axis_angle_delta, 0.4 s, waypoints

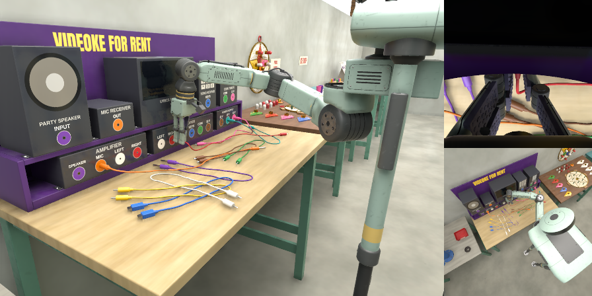R 765 75 69, 15 0 -99, 1 -100 0, 13. Base. Camera 93 906 369, 49 -82 -31, -86 -52 1

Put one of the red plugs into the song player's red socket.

position: 0.8 -0.1 0.0; rotation: 0.29 -0.96 0.01 1.0; gripper: 0.0
base: 0.0 0.0 0.0
